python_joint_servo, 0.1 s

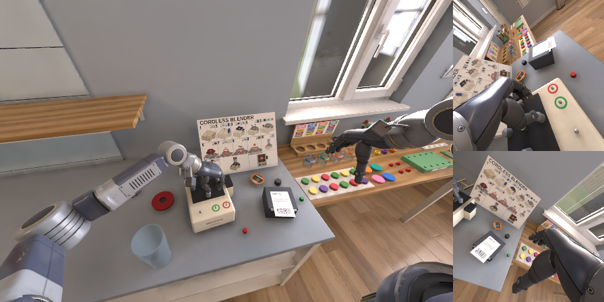R joints 86 83 -49 110 84 -96 19, 397 -377 342, 0 0 -100, 100 0 0, 96, tips 15 -12 123, 21 106 124, 4 106 125, -13 107 122, -28 104 102. L joints 24 70 -77 77 84 -64 -28, 520 -10 136, 0 0 -100, -26 96 0, 22, tips 15 -30 123, 24 -68 126, 6 -67 125, -10 -40 66, -22 -39 60. Torso joints 604. Base. Head -7 39. Camera 112 -12 657, 77 -10 -63, -13 -99 0
right.servo_j([1.497, 1.446, -0.854, 1.925, 1.459, -1.682, 0.327])
right.gripper.move(0.096)
right.move_thumb(0.015, -0.012, 0.123)
right.move_index(0.021, 0.106, 0.124)
right.move_middle(0.004, 0.106, 0.125)
right.move_ring(-0.013, 0.107, 0.122)
right.move_little(-0.028, 0.104, 0.102)
left.servo_j([0.421, 1.215, -1.347, 1.349, 1.465, -1.113, -0.492])
left.gripper.move(0.022)
left.move_thumb(0.015, -0.030, 0.123)
left.move_index(0.024, -0.068, 0.126)
left.move_middle(0.006, -0.067, 0.125)
left.move_ring(-0.010, -0.040, 0.066)
left.move_little(-0.022, -0.039, 0.060)
torso.move(0.604)
base.move(0.000, 0.000, 0.000)
head.move(-0.126, 0.689)

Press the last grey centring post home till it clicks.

right.servo_j([1.488, 1.453, -0.856, 1.915, 1.458, -1.682, 0.328])
left.servo_j([0.430, 1.170, -1.370, 1.333, 1.451, -1.084, -0.530])
left.gripper.move(0.035)
left.move_thumb(0.016, -0.017, 0.126)
left.move_little(-0.021, -0.039, 0.059)
torso.move(0.603)
head.move(-0.124, 0.689)
